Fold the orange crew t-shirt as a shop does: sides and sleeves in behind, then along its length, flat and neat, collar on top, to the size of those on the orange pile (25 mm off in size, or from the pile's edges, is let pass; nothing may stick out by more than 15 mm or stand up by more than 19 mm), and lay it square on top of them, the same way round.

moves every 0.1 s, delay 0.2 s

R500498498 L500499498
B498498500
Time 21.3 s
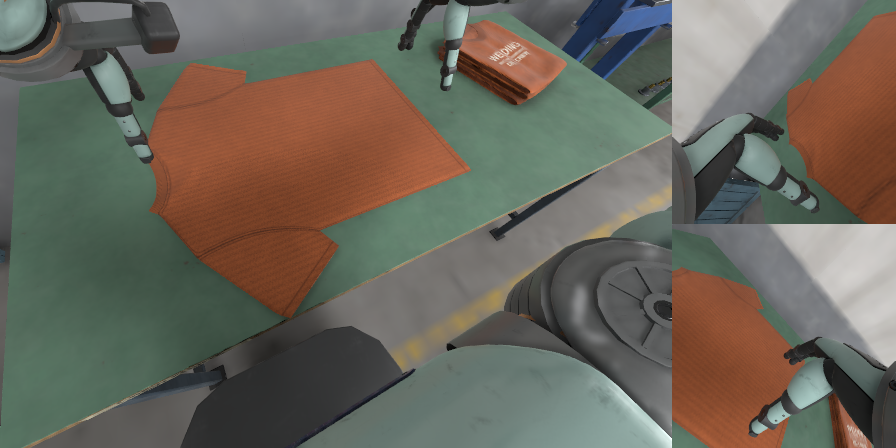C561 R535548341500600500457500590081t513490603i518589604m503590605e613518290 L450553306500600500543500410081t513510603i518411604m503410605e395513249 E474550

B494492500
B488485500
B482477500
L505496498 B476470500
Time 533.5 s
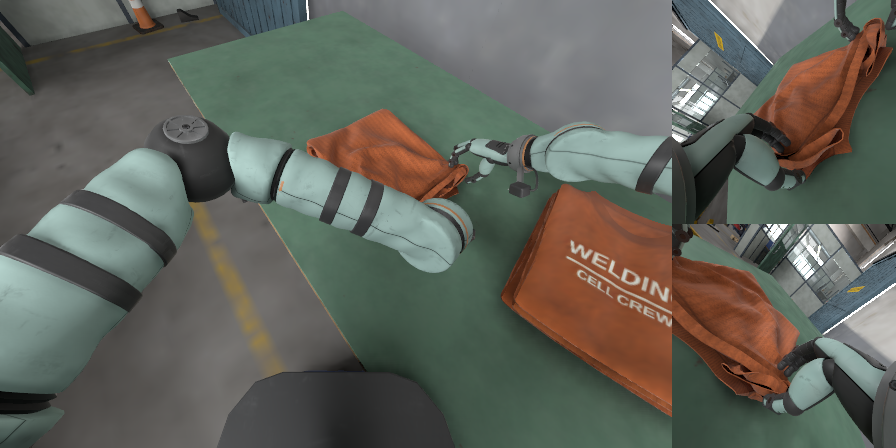C558 R570606349488598517444479580038t512515604i518564605m503565605e622538265 L523608319495599516528517405037t512485605i518436606m504436606e460550300 E500545

R499497497498500497500t501498500i500502500m500502500 L500498497498500499500t500501500i500499500m500499500
R499498498497500497500t500494500i500506500m500506500 Lt500507500i500494500m500494500
R498498498497500498500t500495500m500504500 L499499498499499499500
Le498506500
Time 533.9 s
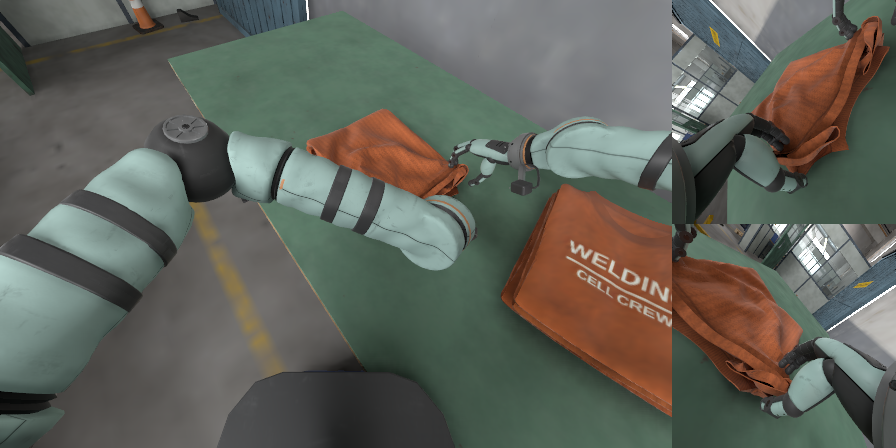C558 R570606349491599513443484581047t513510604i518569605m503569605e621537266 L524608318496599513528514405045t512489605i518432606m504432606e460550300 E500545

L499498499499500500500
hold
hold
hold
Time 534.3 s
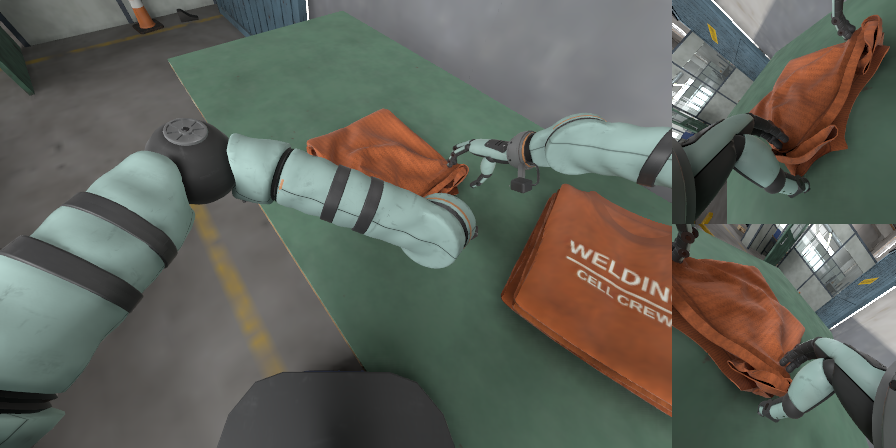C558 R570606348492599512443485581054t513506604i518573605m503573605e621537266 L524608318496599512529513405054t512494605i518428606m503428606e460551300 E500545

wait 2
R499500499499500499500 L499499499
R499501499 L499501500
R498503499499500499500 L499502500499500499500
R498505499498500499500 L499503500
R498506499 L498504500
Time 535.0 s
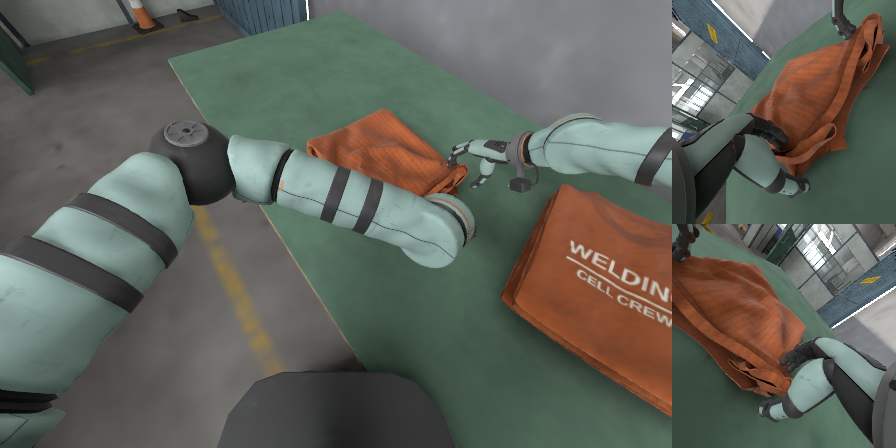C558 R570607348493599511443487581054t513506604i518573605m503573605e621537267 L523609318496599511529512405054t512494605i518428606m503428606e459552300 E500545

R498506498499500499500 L498504500499500500500
R499506498 L499504500
R499505499499501499500 L499504500499500499500
R498504499498501499500 L499502500
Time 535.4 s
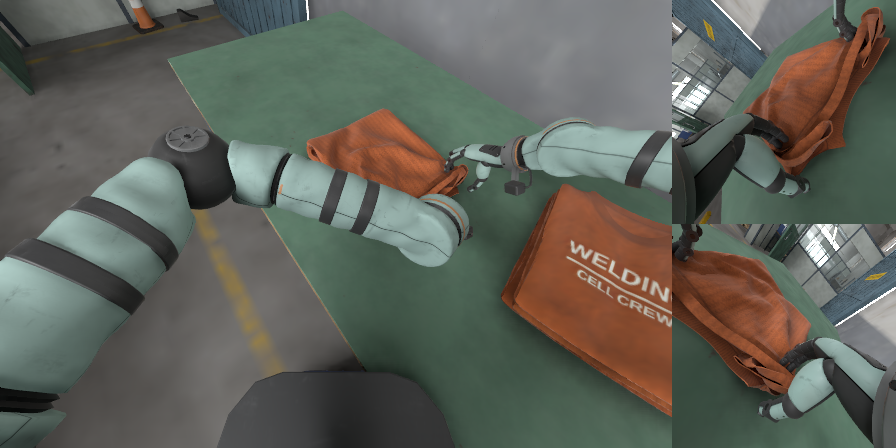C558 R570611348494599509443489581054t513506604i518573605m503573605e620539268 L523611319497599510529510405054t512494605i518428606m503428606e459554300 E500545

R498502499 L498500500
hold
L499499499
hold
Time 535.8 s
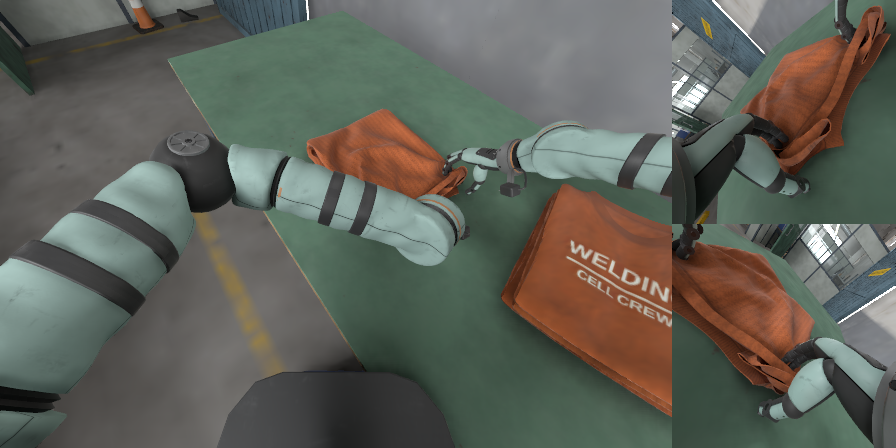C558 R570612348495600507443491582054t513506604i518573605m503573605e619539269 L523612319497600509529510405054t512494605i518428606m504428606e458555300 E500545

hold
Lm500499499
R498499499 L499499499
R498502499 L499502499
R499504499 L499504499m500499500
R499503499 L499504499
hold
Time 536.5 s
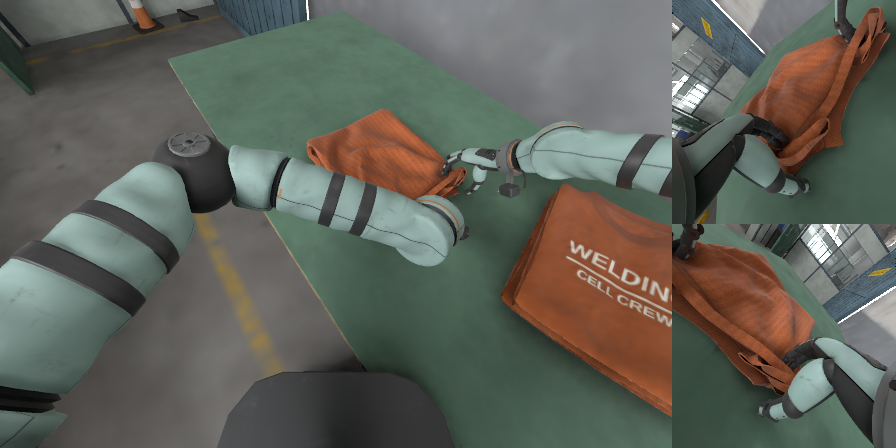C558 R570613348495600507443491582054t513506604i518573605m503573605e619540270 L523613319497600509529510405054t512494605i518428606m503427605e459555300 E500545

hold
L499502500m500500501
Ri499500501
R499501499 L499501500
Rm501500501 Lt501499500m500500501
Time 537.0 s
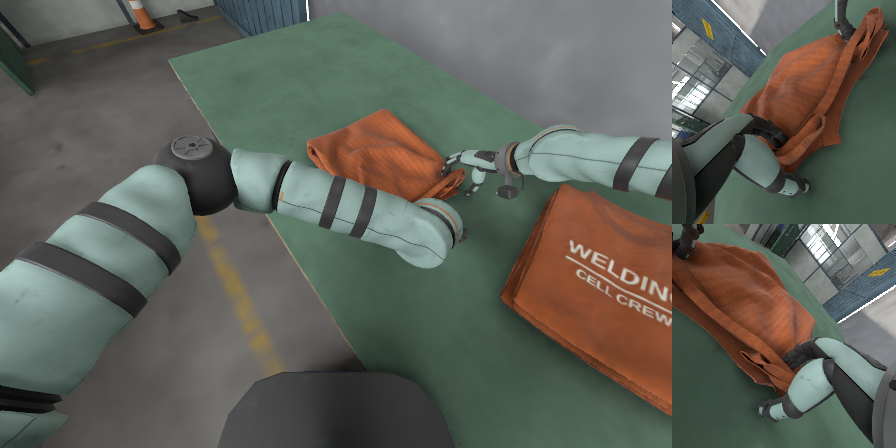C558 R570614349495600508444491582055t513506604i518573606m503573605e619541270 L523614320497599510529510405055t512494605i518428605m503427605e459556300 E500545

hold
R499502500 Li500499500
hold
R498501499i500499499
hold
Rm500501500
hold
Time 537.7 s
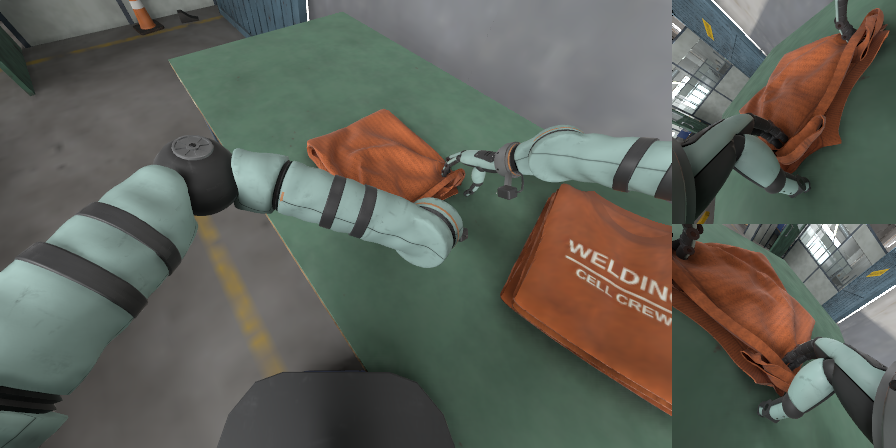C558 R570614349494600508444490582054t513506604i517573605m504572605e619541270 L523614320497599510529511405054t513494605i518428605m503427605e459556300 E500545

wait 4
Ri500500501
Rt500503500i500497500m500500501 Lt500499500i500501500m500501501
R498501500t500508500i500494500m500498500 Lt500492500i500505500m500503500
R498501500500499500500t500503500i500497500m500497500 L498501501t500497500i500503500
R498501500t500507500i500495500m500497500 L498501501500500500500t500495500i500504500
R498501500501500500500t500501500i500498500m500499500 L499501500t500500499i500501500
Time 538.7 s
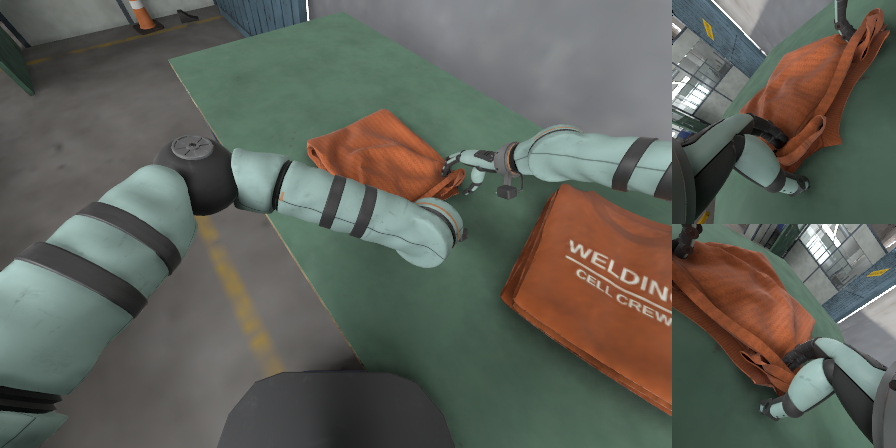C558 R570614349494599508443490582047t513510604i517571605m503570605e619541270 L523614320497599510529511405048t513489605i518430605m503429605e459556300 E500545

R498502500t500504500i500497500m500499500 L499501500500500500500t500498500i500502500
R498502500500500500500t500510499i500492500m500496500 L498501501t500491499i500507500m500503500
R498501500500500501500t500501500i500497500m500497501 L498501501501500500500t500499500i500503500
R498501500t500505500i500495500 L499501501t500496500i500503500
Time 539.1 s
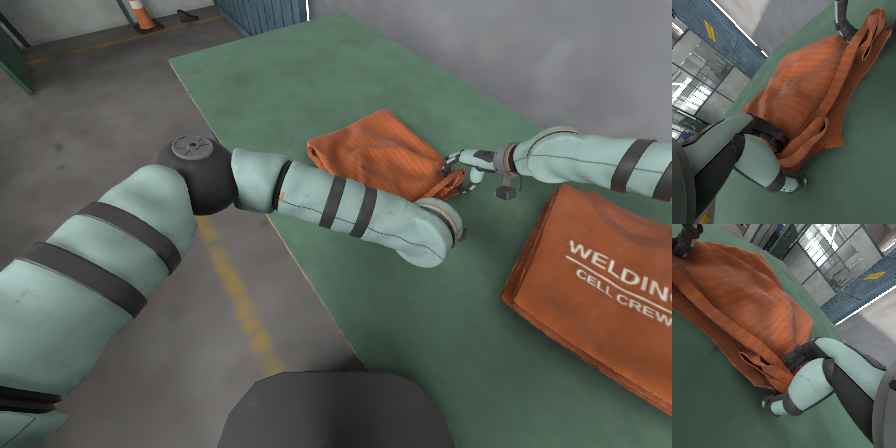C558 R569614350493599510444488582038t513517604i517567605m503567604e619541271 L523614321497599512529512405040t513485604i518433605m503432605e459556300 E500545

R498501500501500500500t500497500i500498500m500498500 L499501500t501488498i500509499m500505500
R498502500t500499500i500496500m500497500 L498501500500500500500t501479495i500515497m500507499
R498502500501500500500t500504499m500499500 L498501501501500500500t502477494i500517497m500509499
R498501500t501514498i500492499m500496500 Lt501483495i499515497m500509499
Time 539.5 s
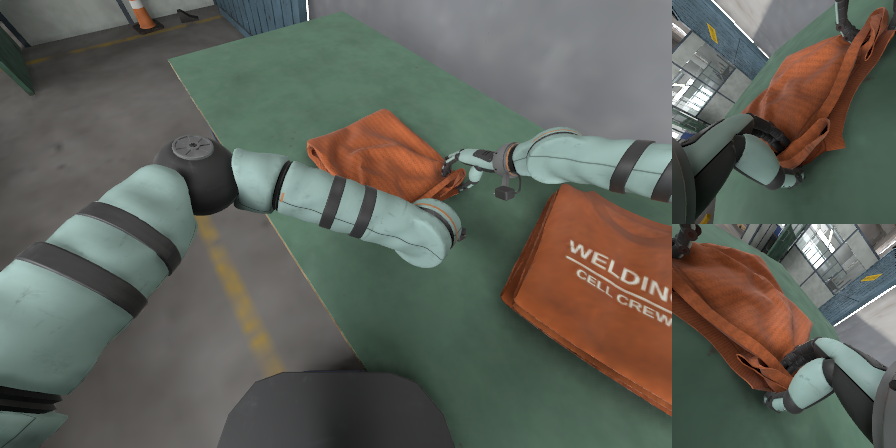C558 R569614351492599511444486582036t513516604i517565605m503564605e619542270 L523614321496599513529514405026t514476603i518438605m503436604e459556300 E500545

R498501500500500501500t502522494i500487497m500494499 L499501500500500500500t500493498i499508498
R498501500t502522493i500485496m500492498 L499501500t499498500i500504499
R498502500501499500500i500486497m500493499 L499501500501500500500t499504502i500501500m500501501
Rt501511497m500493499 L498501501t499511504i501497502m500499502
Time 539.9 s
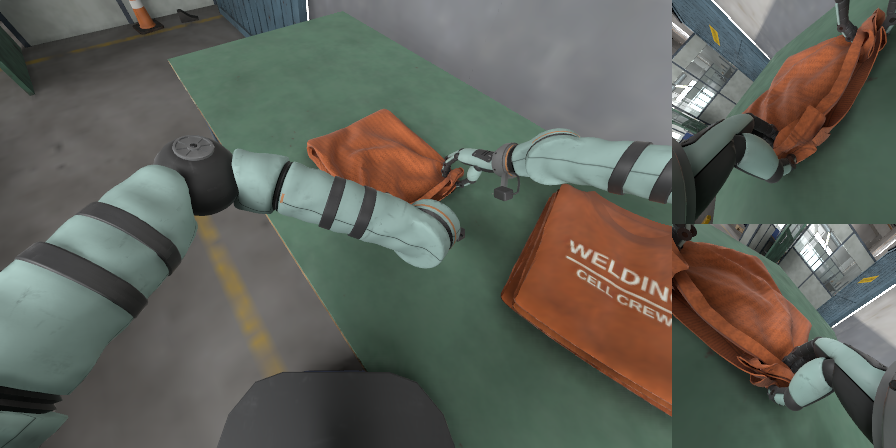C558 R568614351491599513444484581012t514533601i518556603m503559604e619542270 L523614322496599514529515405007t514465600i517447603m503444603e459556300 E500545

R498501500501500500500t500508498 L498501501501500501500t498513503i500495502
Rt500509497i499489497m500494499 L498501501t499507502m500498501
R498502501500500501500t500508498 L499501502501500500500t499505501i500497501m500500501
R498502501501500501500i500490498 L498501502t500501501m500500501
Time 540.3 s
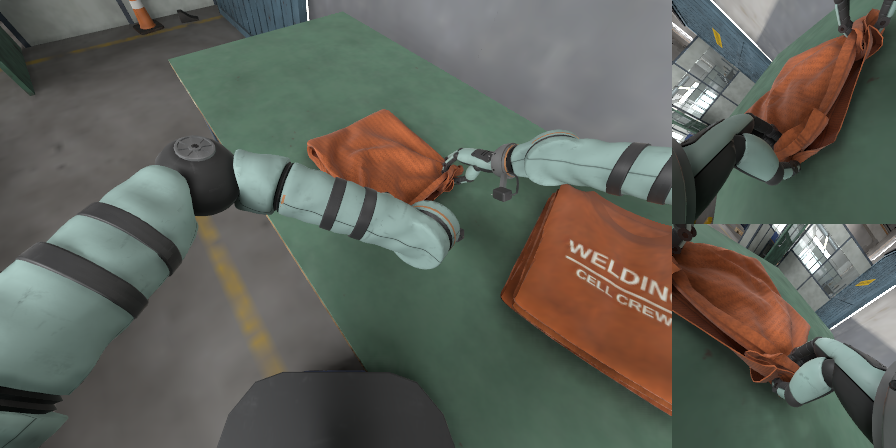C558 R568614352490598515444482581005t514536601i517554604m503554603e619543271 L522614323495598517528517406019t513476604i517446604m503443605e459556300 E500545

R498502501t500507498 L498501502501500500500t501493499i500502500m500501500
R498502500501500500500t501512495i500488496m501495499 Lt501483495i500508498m500504499
R498502501t501512495 L498502501t502475490i500513495m500507497
R498502501500500500500t501513494i499487496m500495499 L498501501501499500500i500512496m500507498
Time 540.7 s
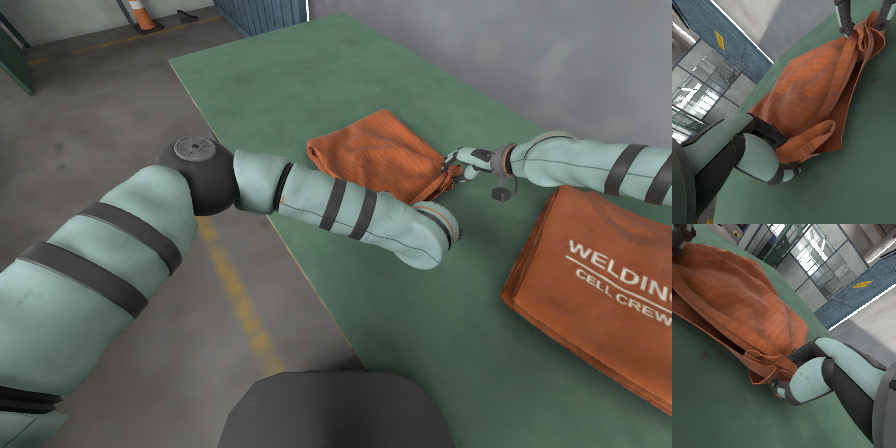C558 R567614353488598516444480581005t514535601i518552604m503552603e619543271 L522614323495598518528519406012t513471604i517448604m503445604e459556300 E500545

Rt501514494m500495499 Lt501486494
R499502499500500500500 L499502500
Ri500487495 L499502499499500500500t501487494i499512496m500504499
R499502499t502515493i500486495m500495498 Lt501486494m500505499
